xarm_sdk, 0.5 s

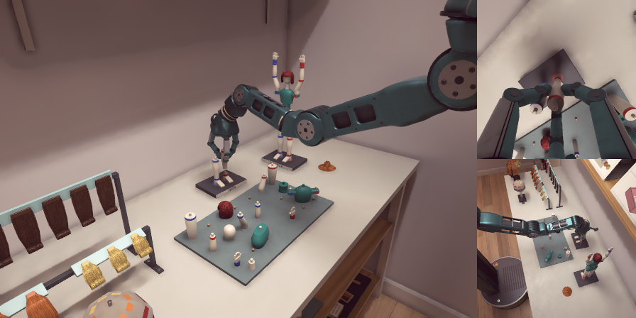R 729 -49 107, 11 -5 -99, -92 -38 -9, 16, tips 0 -17 151, 14 8 151, -14 8 151. Base. Camera -10 674 596, 61 -66 -44, -74 -67 -2
arm.set_servo_cartesian([729.3, -48.6, 107.3, -175.0, -5.0, -67.8])
arm.set_gripper_position(93)
arm.move_thumb(0.0, -16.8, 151.0)
arm.move_index(14.1, 8.1, 151.3)
arm.move_middle(-14.0, 8.1, 151.4)
base.move(0.0, 0.0, 0.0)

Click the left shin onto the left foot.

arm.set_servo_cartesian([729.1, -49.3, 96.3, -174.8, -5.7, -67.8])
arm.set_gripper_position(9)
arm.move_thumb(0.0, 1.6, 141.2)
arm.move_index(-10.6, -5.7, 134.5)
arm.move_middle(10.6, -6.7, 134.6)
